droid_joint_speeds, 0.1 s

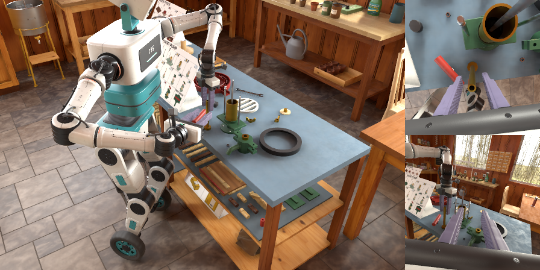R joints 65 81 -75 99 -10 62 -96, 443 -219 337, 16 98 -14, 99 -16 0, 40. L joints 102 42 -115 126 -92 71 134, 343 158 135, -1 0 -100, 78 -62 -1, 46. Torso joints 384. Base. Camera 785 -1251 1037, -26 77 -59, 95 31 -1

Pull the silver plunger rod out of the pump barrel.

[0.01, 0.01, 0.01, 0.01, 0.00, 0.00, 0.02, 0.69, 0.58, 0.10, 0.30, 0.11, 0.73, 0.35, -0.15, 0.64, -0.008, 0.000, 0.000, 0.00]
